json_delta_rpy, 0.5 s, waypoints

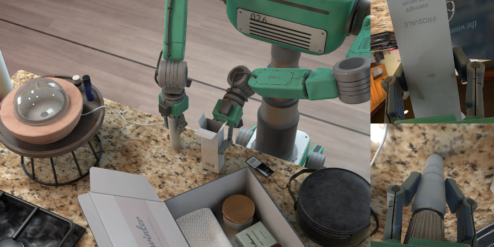R 529 -172 96, 0 -3 -100, 26 96 -3, 33. L 573 -29 123, 93 -5 -38, 5 100 0, 52. Camera 1538 407 1386, -59 -32 -74, -44 90 -3

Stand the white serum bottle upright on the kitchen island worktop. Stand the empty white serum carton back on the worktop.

{"right": {"position": {"x": -0.6, "y": -0.4, "z": -8.1}, "rotation": {"roll": -1.8, "pitch": 1.6, "yaw": 0.0}, "grip": 0.23}, "left": {"position": {"x": 0.5, "y": 0.6, "z": -0.5}, "grip": 0.42}}
